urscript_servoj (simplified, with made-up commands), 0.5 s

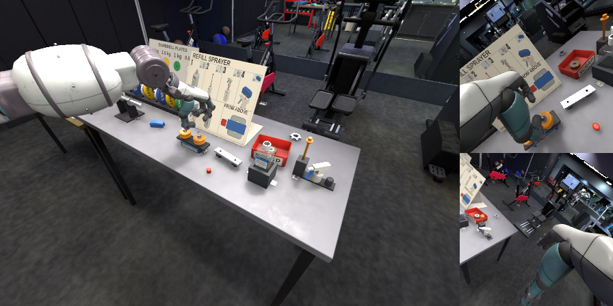R joints 80 105 -16 126 -79 81 -148, 479 -458 1271, 0 0 -100, 100 -1 0, 119, tips 21 -14 152, 30 130 154, 6 130 155. L joints 114 63 -85 104 78 -54 16, 775 283 974, 1 0 -100, -88 47 -1, 20, tips 24 -30 133, 25 -86 135, 9 -54 93. Torso joints 412. Base. Head 15 42. Camera 225 22 1371, 72 19 -67, 26 -97 0
right: servoj([1.4030, 1.8293, -0.2814, 2.2001, -1.3811, 1.4057, -2.5863])
right: rq_move(0)
right: set_thumb([0.021, -0.014, 0.152])
right: set_index([0.030, 0.130, 0.154])
right: set_middle([0.006, 0.130, 0.155])
left: servoj([1.9869, 1.0971, -1.4894, 1.8190, 1.3581, -0.9482, 0.2830])
left: rq_move(212)
left: set_thumb([0.024, -0.030, 0.133])
left: set_index([0.025, -0.086, 0.135])
left: set_middle([0.009, -0.054, 0.093])
set_torso([0.412])
set_base([0.000, 0.000, 0.0000])
set_head([0.2605, 0.7317])

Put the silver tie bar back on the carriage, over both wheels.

right: servoj([1.4008, 1.8277, -0.2774, 2.2005, -1.3818, 1.4076, -2.5847])
left: servoj([1.9978, 0.9971, -1.5123, 1.9618, 1.1579, -1.0246, 0.6311])
left: rq_move(214)
left: set_thumb([0.024, -0.031, 0.133])
left: set_middle([0.009, -0.055, 0.092])
set_base([0.000, 0.000, -0.0002])
set_head([0.2615, 0.7316])
